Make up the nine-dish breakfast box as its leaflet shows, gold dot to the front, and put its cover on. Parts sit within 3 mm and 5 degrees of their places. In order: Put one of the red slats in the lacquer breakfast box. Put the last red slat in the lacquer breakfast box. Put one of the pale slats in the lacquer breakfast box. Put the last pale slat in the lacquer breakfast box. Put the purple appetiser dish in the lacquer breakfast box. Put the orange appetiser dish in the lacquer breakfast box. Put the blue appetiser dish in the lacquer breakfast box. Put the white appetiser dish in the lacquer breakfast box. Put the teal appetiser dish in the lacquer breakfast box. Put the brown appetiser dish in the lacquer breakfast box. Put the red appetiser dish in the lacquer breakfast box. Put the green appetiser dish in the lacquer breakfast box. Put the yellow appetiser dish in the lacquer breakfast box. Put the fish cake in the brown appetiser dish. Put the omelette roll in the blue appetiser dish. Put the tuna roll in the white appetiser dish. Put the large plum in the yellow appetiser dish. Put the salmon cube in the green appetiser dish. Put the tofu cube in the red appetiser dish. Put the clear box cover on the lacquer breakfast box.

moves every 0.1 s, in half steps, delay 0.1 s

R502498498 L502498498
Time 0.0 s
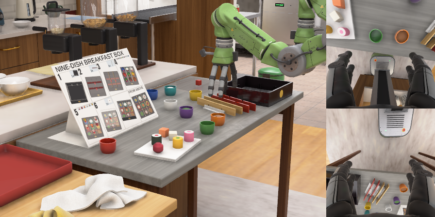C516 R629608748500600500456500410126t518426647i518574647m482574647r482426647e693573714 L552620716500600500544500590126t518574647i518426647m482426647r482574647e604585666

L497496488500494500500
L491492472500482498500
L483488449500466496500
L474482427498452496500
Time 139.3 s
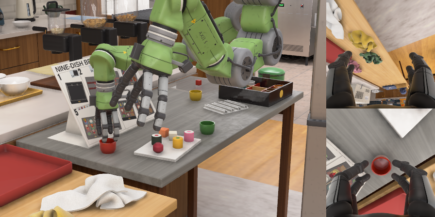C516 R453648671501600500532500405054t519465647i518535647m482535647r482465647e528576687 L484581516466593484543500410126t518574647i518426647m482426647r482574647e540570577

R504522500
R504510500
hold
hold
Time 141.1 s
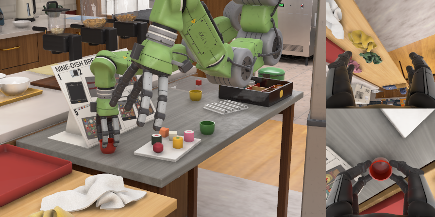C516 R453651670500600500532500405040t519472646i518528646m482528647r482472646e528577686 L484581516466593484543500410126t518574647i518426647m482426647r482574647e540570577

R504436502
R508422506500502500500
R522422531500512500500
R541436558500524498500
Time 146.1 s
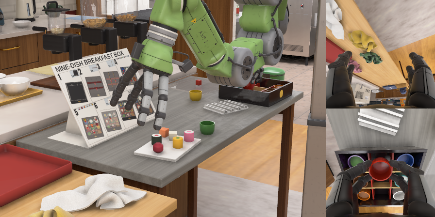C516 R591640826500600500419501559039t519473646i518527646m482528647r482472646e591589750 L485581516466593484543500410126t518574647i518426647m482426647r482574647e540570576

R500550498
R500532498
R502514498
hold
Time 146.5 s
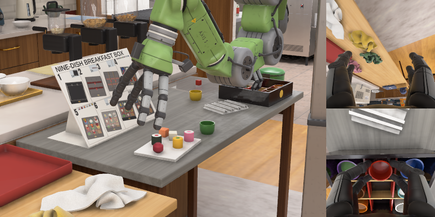C516 R591650825500600499419501559039t519473646i518527646m482528647r482472646e591590749 L485581517466593484543500410126t518574647i518426647m482426647r482574647e540570576

Rt499506498i501493499m501491498r501509498
hold
Rt499504499i501495499m501493498r501506499
Rt500501500i500498500m500498500r500502500
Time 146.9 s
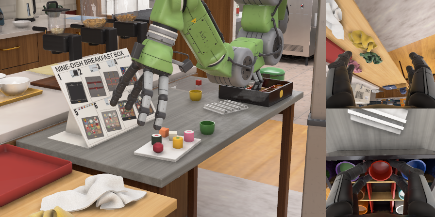C516 R591650825500600500419500559039t519473646i518527646m482529647r482472646e591590749 L485581516466593484543500410126t518574647i518426647m482426647r482574647e540570576

Rt500499500i500501500m500501500r500499500
Rt500499500m500501500r500499500
Rt500498500i500502500m500502500r500498500
hold
Ri500502500r500498500
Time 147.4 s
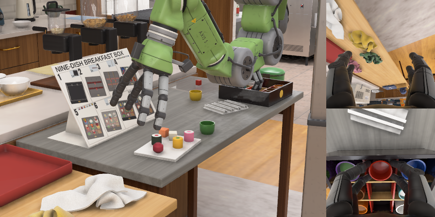C516 R591650825500600500419500559042t519471647i518529647m482530647r482470647e591590749 L485581516466593484543500410126t518574647i518426647m482426647r482574647e540570576

hold
Rm500502500
hold
hold
R500486500r500498500
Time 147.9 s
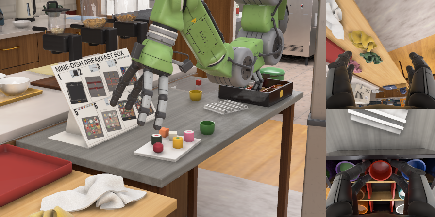C516 R591650825500600500419500559045t519470647i518530647m482530647r482470647e591590749 L485581516466593484543500410126t518574647i518426647m482426647r482574647e540570576

R500472500m500502500
R500454498t500499500m500501500r500499500
R502444498m500499500r500501500
R502438498r500501500
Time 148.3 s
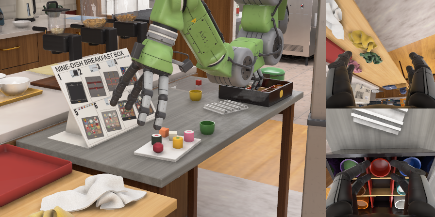C516 R591645825500600500419500559045t519470647i518531647m482532647r482468647e591590749 L485581516466593484543500410126t518574647i518426647m482426647r482574647e540570576

R502442498
R500456500
R500470500
R502486500
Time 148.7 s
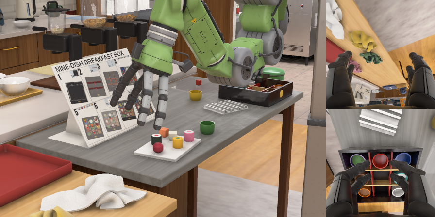C516 R591633825500600500419500559046t519469647i518531647m482531647r482469647e591587750 L485581516466593484543500410126t518574647i518426647m482426647r482574647e540570576

hold
hold
hold
R500498498 B498497500
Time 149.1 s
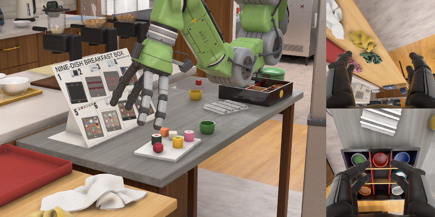C516 R591632826500600500419500559046t519469647i518531647m482531647r482469647e591587751 L485581516466593484543500410126t518574647i518426647m482426647r482574647e540570576

B494487500
B489473500
B484460500
B480452499
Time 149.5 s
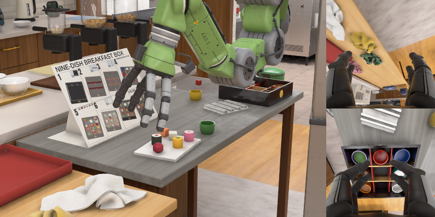C516 R595630830501600501419500559046t519469647i518531647m482531647r482469647e598587759 L489583521467593485543501410126t518574647i518426647m482426647r482574647e548570585

B478449499
B478450499
B481457500
B486468500
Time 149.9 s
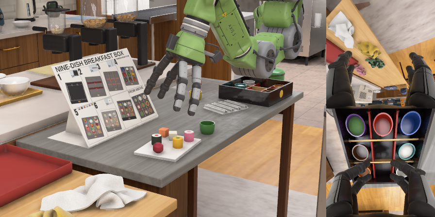C516 R613632850500600499419500559046t519469647i518531647m482531647r482469647e614587776 L506580542466592483543500410126t518574647i518426647m482426647r482574647e562570602

B492482500
hold
hold
hold
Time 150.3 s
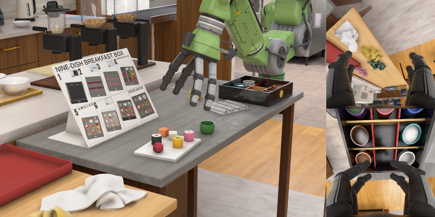C516 R618632854500600500419500559046t519469647i518531647m482531647r482469647e617587779 L511581546466593484543500410126t518574647i518426647m482426647r482574647e565570605

hold
hold
hold
hold
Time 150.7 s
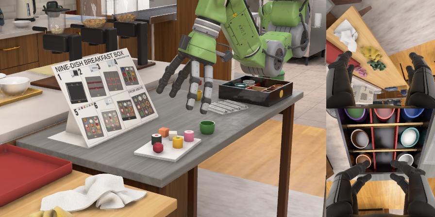C516 R617631854500600500419500559046t519469647i518531647m482531647r482469647e617587779 L510581545466593484543500410126t518574647i518426647m482426647r482574647e566570605

hold
hold
R485496487500496500500t500498500i500503500m500502500r500498500
R469498476500490500500t500495500i500505500m500505500r500496500
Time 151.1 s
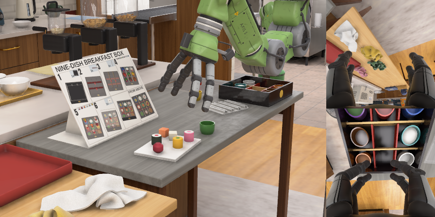C516 R617631854500600500419500559046t519469647i518531647m482531647r482469647e616587779 L510581545466593484543500410126t518574647i518426647m482426647r482574647e566570605

R450500463500482500500
R432500452500476500500r500497500
R415500442500472500500
R401500433500468500500
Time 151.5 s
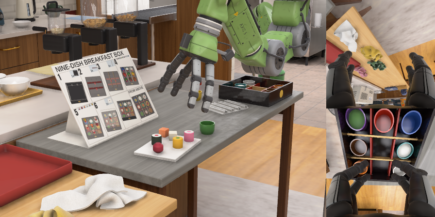C516 R607631847501600500413500549055t519465647i518535647m482535647r482465647e613590773 L510581545466593484543500410126t518574647i518426647m482426647r482574647e566570605

R396498428498466500500
R396498428498466500500
R395500430498466502500
R395502430498464502500
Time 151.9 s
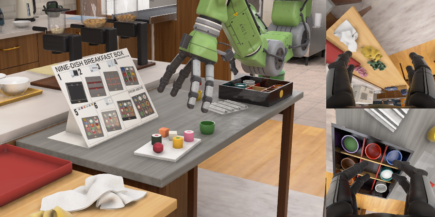C516 R582631831501600501403501524055t519464647i518535647m482536647r482465647e604594761 L510581545466593484543500410126t518574647i518426647m482426647r482574647e566570605

R397500431498464502500
R397500431500466502500
R396500428500466502500
R396498428498466502500
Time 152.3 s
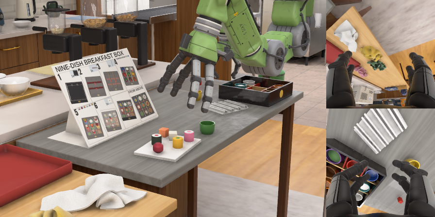C516 R562632818501600501400501501055t519464647i518535647m482536647r482465647e600594756 L510581545466593484543500410126t518574647i518426647m482426647r482574647e566570605

R400498427498464502500
R406498421498464502500
R425500406498462502500
R448500391500462502500
